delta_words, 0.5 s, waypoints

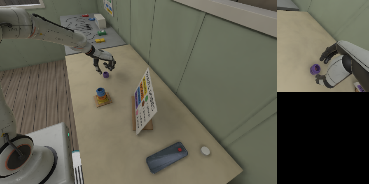R -221 559 749, 0 100 0, 76 0 65, 55, tips 21 28 176, 33 104 177, 9 105 178, -14 57 94, -31 55 85. Base. Camera 625, 3 72 69, 100 -4 0

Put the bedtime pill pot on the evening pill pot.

R left 3 down 39 away 7 tipaway 0 close 10t501506500i500496500m500494500r500500500l501500499 B500500500
